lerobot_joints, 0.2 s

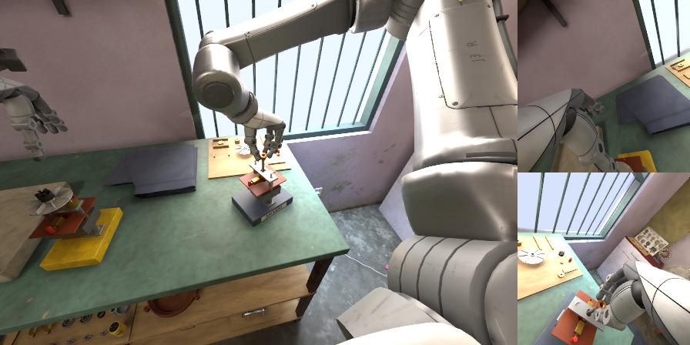R joints 121 62 -108 112 -83 102 -36, 501 -242 197, 0 -2 -100, 17 -98 2, 15, tips 16 35 134, 26 66 135, 6 66 135, -11 45 63. L joints 77 57 -44 115 66 -99 66, 658 190 275, 0 0 -100, -100 0 0, 104, tips 9 10 133, 25 -112 135, 6 -113 135, -11 -113 131. Torso joints 629. Base. Head -27 41. Camera 131 -39 496, 67 -35 -65, -46 -89 0
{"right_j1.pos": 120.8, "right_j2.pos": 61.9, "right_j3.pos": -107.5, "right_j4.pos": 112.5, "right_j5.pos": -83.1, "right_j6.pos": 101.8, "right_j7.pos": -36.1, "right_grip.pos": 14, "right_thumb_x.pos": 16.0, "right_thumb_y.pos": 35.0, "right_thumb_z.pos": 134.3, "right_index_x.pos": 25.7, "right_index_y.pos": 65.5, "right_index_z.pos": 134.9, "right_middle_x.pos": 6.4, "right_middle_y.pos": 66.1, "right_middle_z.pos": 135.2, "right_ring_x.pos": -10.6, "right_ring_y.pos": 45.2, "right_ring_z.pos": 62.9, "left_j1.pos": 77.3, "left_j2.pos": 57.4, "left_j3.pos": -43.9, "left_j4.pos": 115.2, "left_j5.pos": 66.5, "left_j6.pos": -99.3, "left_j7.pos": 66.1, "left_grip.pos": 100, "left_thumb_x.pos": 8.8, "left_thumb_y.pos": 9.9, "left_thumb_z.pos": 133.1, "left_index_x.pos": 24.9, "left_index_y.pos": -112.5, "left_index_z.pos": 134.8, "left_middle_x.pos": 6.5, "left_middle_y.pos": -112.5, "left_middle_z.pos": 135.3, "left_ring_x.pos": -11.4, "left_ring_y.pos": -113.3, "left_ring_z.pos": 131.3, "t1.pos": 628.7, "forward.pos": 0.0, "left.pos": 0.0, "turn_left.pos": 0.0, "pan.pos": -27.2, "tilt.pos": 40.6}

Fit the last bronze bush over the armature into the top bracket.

{"right_j1.pos": 120.4, "right_j2.pos": 61.8, "right_j3.pos": -107.6, "right_j4.pos": 112.7, "right_j5.pos": -83.4, "right_j6.pos": 101.5, "right_j7.pos": -35.8, "right_grip.pos": 0, "right_thumb_x.pos": 14.1, "right_thumb_y.pos": 40.7, "right_thumb_z.pos": 132.4, "right_index_x.pos": 25.4, "right_index_y.pos": 62.9, "right_index_z.pos": 134.5, "right_middle_x.pos": 6.3, "right_middle_y.pos": 62.3, "right_middle_z.pos": 133.5, "right_ring_x.pos": -10.7, "right_ring_y.pos": 45.2, "right_ring_z.pos": 63.0, "left_j1.pos": 77.3, "left_j2.pos": 57.4, "left_j3.pos": -43.9, "left_j4.pos": 115.2, "left_j5.pos": 66.5, "left_j6.pos": -99.3, "left_j7.pos": 66.1, "left_grip.pos": 100, "left_thumb_x.pos": 8.8, "left_thumb_y.pos": 9.9, "left_thumb_z.pos": 133.1, "left_index_x.pos": 24.9, "left_index_y.pos": -112.5, "left_index_z.pos": 134.8, "left_middle_x.pos": 6.5, "left_middle_y.pos": -112.5, "left_middle_z.pos": 135.3, "left_ring_x.pos": -11.4, "left_ring_y.pos": -113.3, "left_ring_z.pos": 131.3, "t1.pos": 628.7, "forward.pos": 0.0, "left.pos": 0.0, "turn_left.pos": 0.0, "pan.pos": -27.2, "tilt.pos": 40.6}
